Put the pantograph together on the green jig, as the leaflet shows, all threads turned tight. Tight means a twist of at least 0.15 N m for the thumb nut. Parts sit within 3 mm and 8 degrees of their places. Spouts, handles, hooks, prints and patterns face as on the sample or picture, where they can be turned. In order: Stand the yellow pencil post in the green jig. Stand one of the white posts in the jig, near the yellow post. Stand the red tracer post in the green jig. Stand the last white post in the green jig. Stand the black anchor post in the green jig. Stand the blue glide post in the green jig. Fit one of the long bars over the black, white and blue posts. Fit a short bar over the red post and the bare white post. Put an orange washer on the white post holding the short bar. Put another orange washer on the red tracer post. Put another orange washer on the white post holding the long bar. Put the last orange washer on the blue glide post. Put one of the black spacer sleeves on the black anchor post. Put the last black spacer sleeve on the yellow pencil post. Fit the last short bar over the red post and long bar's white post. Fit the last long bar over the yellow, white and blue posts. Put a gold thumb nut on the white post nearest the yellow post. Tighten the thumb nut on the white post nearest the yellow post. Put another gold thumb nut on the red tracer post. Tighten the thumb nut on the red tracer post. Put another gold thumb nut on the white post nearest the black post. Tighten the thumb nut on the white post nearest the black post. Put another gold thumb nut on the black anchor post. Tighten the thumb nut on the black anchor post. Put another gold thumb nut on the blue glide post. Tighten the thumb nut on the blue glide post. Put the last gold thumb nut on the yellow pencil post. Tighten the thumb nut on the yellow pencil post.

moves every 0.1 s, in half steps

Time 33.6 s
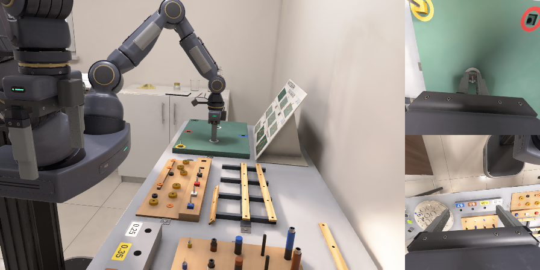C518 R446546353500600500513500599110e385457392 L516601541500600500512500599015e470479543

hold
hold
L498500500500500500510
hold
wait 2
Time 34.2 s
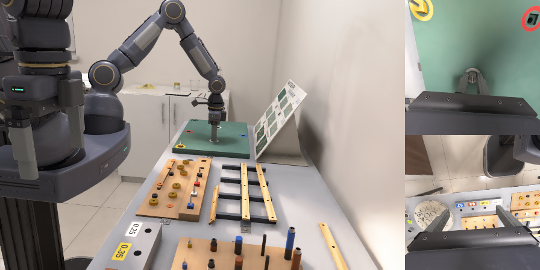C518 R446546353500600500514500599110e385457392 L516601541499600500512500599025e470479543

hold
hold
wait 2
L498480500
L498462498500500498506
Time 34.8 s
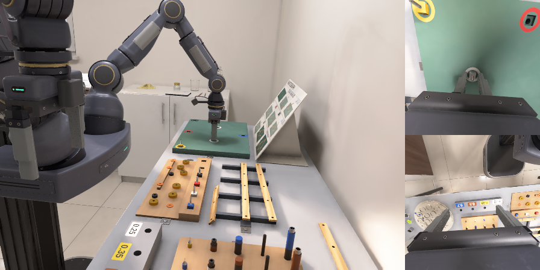C518 R446546353500600500514500599110e385457392 L516600541499600500512500599025e469478543

L496446486e468472501
L493442470
L488454438
L485474406
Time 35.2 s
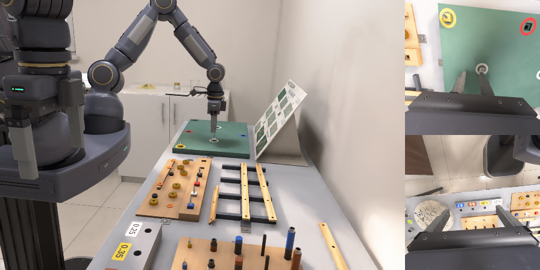C518 R446546353500600500514500599110e385457392 L515589534501600500512500599031e463472541

L481490391
L479498389
L479500391
L481500391
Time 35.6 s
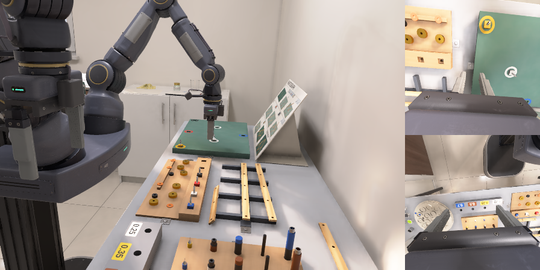C518 R446546353500600500513500599110e385457392 L511588507500600501512499599031e465469530

L481498391
L479498391
L481500393
L481500389
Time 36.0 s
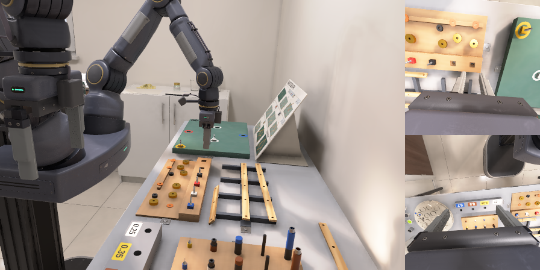C518 R446546353500600500513500599110e385457392 L507588483500600501512499599031e467469517

L481498391
L479498389
L481498391
L481500391
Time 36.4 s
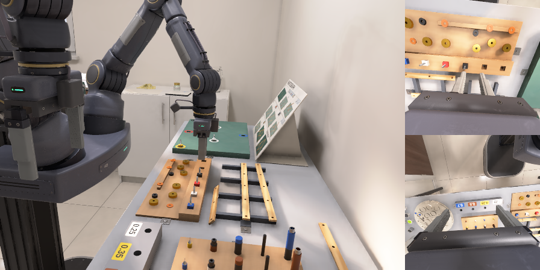C518 R446546353500600500514500599110e385457392 L503588458500600501512499599031e468471501

L481502399
L485506412498500500500
L488514438
L493518470
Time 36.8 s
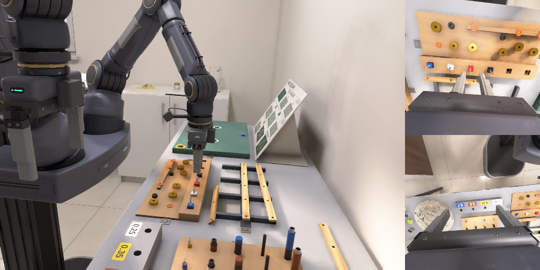C518 R446546353500600500513500599110e385457392 L500590443500600501512499599031e469476489

L498512490
hold
hold
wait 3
L498498504
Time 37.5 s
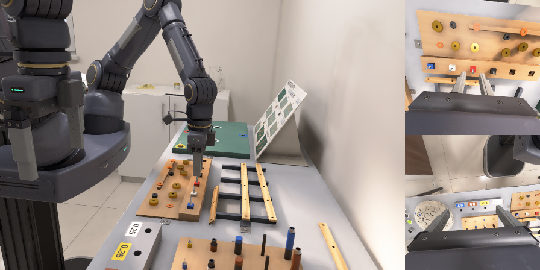C518 R446546353500600500514500599110e385457392 L500591441500600500512500599031e469477487

hold
hold
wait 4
L498512504
L498526504
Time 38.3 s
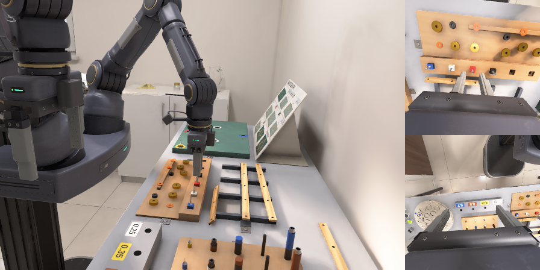C518 R446546353500600500513500599110e385457392 L500592441500600500512500599031e470477487

L498536502
L498538502
L498530502
L498520502
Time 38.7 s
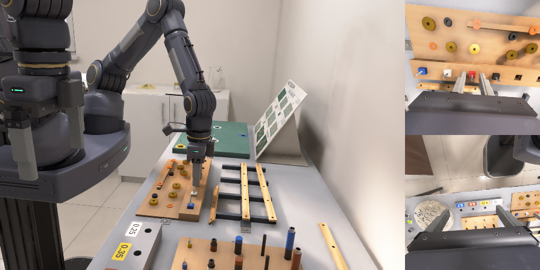C518 R446546353500600500513500599110e385457392 L500600441500600500512500599031e472481484

hold
hold
L498498502500500500469
hold
hold
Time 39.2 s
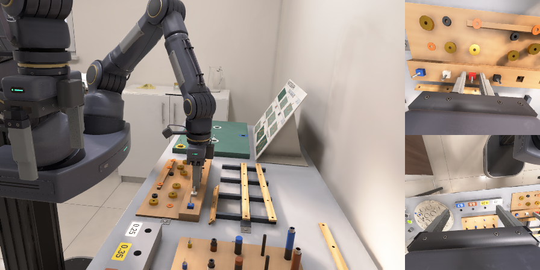C518 R446546353500600500514500599110e385457392 L500601441500600500512500599031e472482483

hold
hold
hold
hold
hold
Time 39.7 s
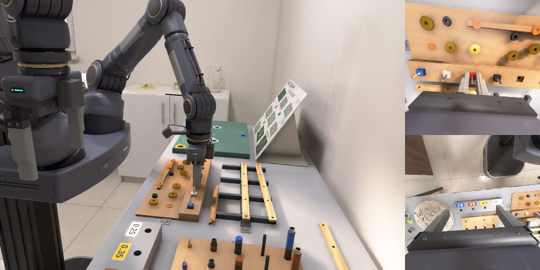C518 R446546353500600500514500599110e385457392 L500601441500600500512500599015e472482483

L498484502
L498466504
L498444512
L497432524
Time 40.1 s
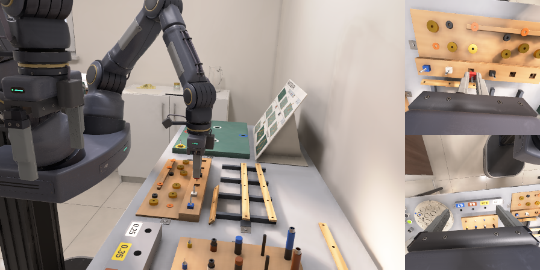C518 R446546353500600500513500599110e385457392 L500592443500600500512500599015e470478486

L494442554e480460561
L491460584
L491480600
L489492604
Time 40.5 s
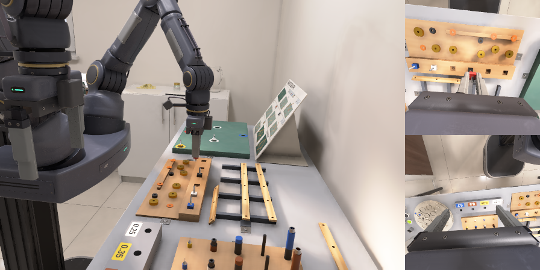C518 R446546353500600500513500599110e385457392 L498585461500600500512500599015e465470501

L489498606
L489500606
L489500608
L489498606
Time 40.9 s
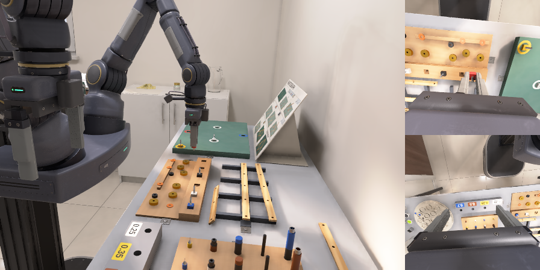C518 R446546353500600500514500599110e385457392 L496585481500600500512500599015e461465516

L489498604
L491498604
L491500606
L489500604
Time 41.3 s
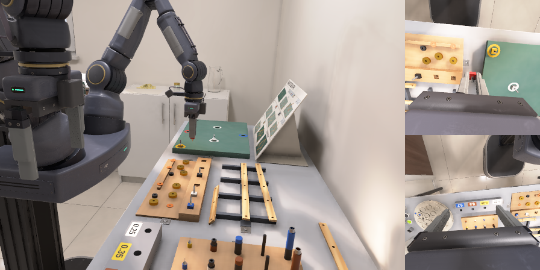C518 R446546353500600500514500599110e385457392 L494585507500600500512500599015e455463529

L487498608
L489498606
L489500606
L489500604
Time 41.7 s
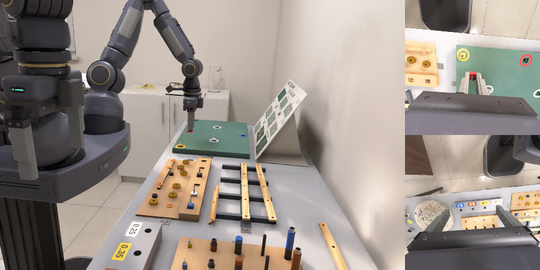C518 R446546353500600500513500599110e385457392 L492585530500600500512500599015e448463539

L489498602
L489498604
L491498604
L491502604
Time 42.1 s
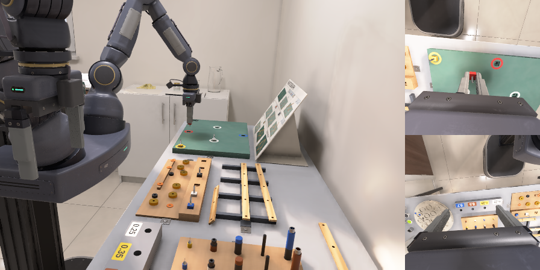C518 R446546353500600500514500599110e385457392 L490585552500600500512500599015e444463546

L489512600
L489524592
L494540562
L497552532
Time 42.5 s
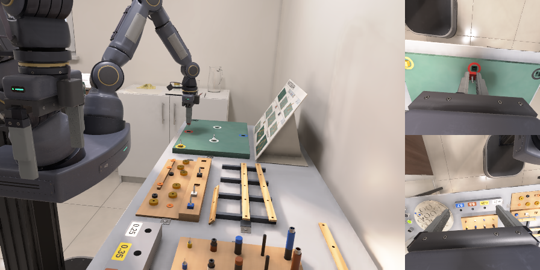C518 R446546353500600500514500599110e385457392 L488592569500600500512500599015e447468552

L498550512
L498536502
L498518500
hold
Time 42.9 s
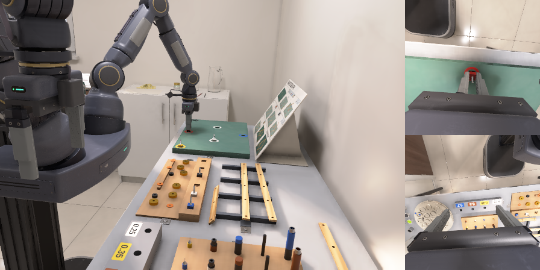C518 R446546353500600500513500599110e385457392 L488599570500600500512500599015e453472555

hold
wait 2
L498498496
hold
hold
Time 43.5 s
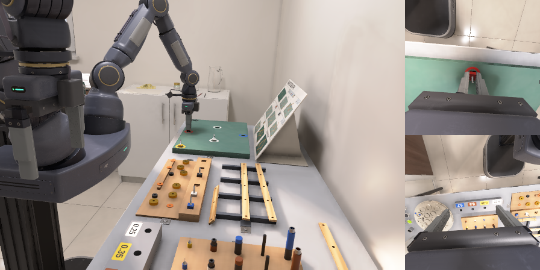C518 R446546353500600500513500599110e385457392 L488599570500600500512500599015e452472554

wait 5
L500502500
L500504500
L498506500
L498508500
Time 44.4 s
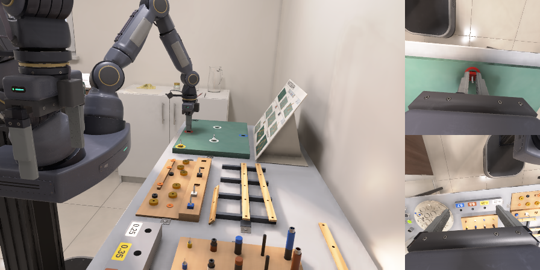C518 R446546353500600500513500599110e385457392 L488600570500600500512500599015e453473555

L498510500
L498506500
L498502500
hold
hold
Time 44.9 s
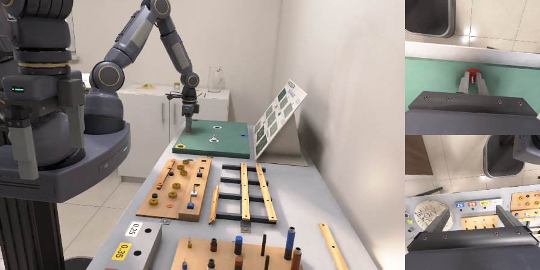C518 R446546353500600500514500599110e385457392 L488601570500600500512500599015e454473555

L498500500500500500510
hold
hold
hold
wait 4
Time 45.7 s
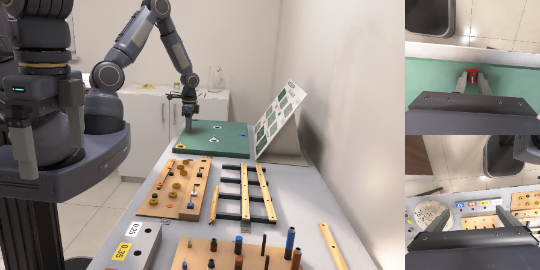C518 R446546353500600500513500599110e385457392 L488601570500600500512500599025e454474555

L498482500
L498464498500500500506
L498448488
L501440474
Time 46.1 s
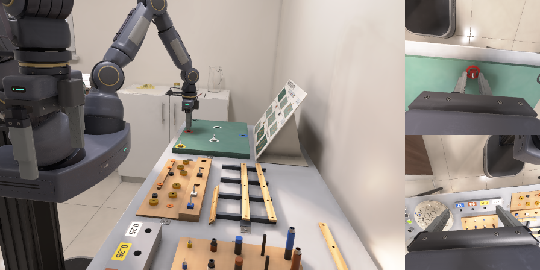C518 R446546353500600500514500599110e385457392 L488596569500600500512500599026e450470553

L504452442
L505474412
L505490396
L507496392
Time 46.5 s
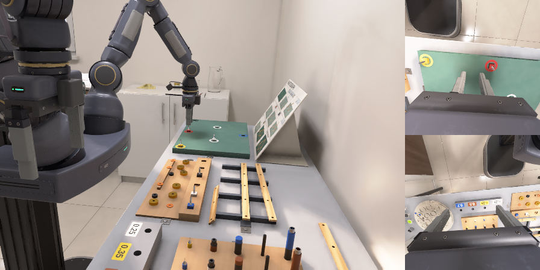C518 R446546353500600500514500599110e385457392 L490588552500600500512500599031e446464546

L507500392
L505500392
L505500392
L507498392
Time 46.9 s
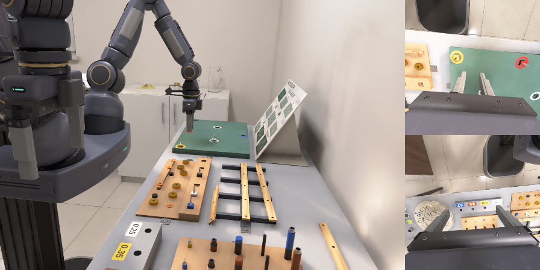C518 R446546353500600500513500599110e385457392 L491588528500600501512499599031e450463538

L505498392
L505500394
L507500392
L507498392
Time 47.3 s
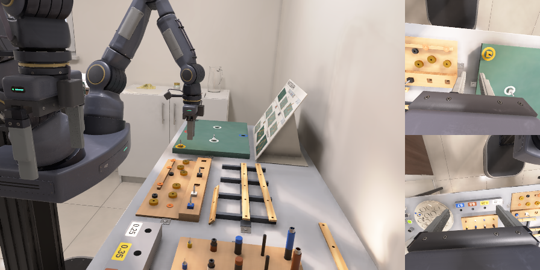C518 R446546353500600500513500599110e385457392 L493588508500600501512499599031e457464526

L505498396
L505500394
L505500392e524514443
L507498396e522516445
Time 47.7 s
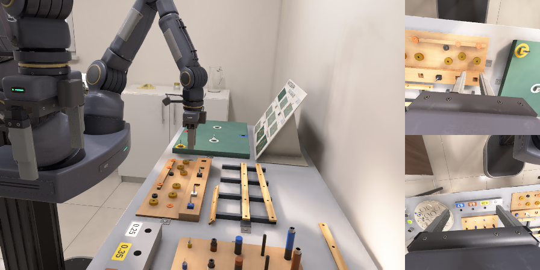C518 R446546353500600500514500599110e385457392 L495588481500600501512499599031e462466513

L507498398
L505498396
L505500394
L505500396
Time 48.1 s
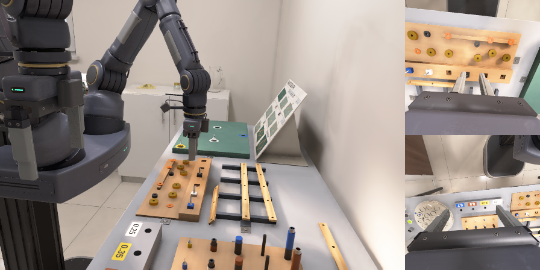C518 R446546353500600500514500599110e385457392 L496588458500600501512499599031e465470498

L507498396
L507498396
L505502402
L505506416
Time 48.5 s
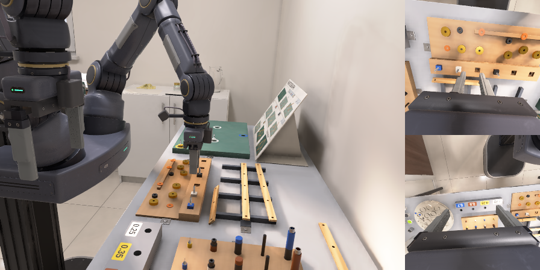C518 R446546353500600500514500599110e385457392 L498588435500600501512499599031e467477483

L504514442
L501520472
L500514490
L500502500
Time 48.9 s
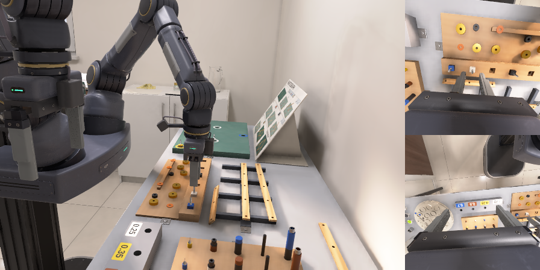C518 R446546353500600500513500599110e385457392 L499591426500600501512499599031e468482477

hold
hold
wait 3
L498498504
hold
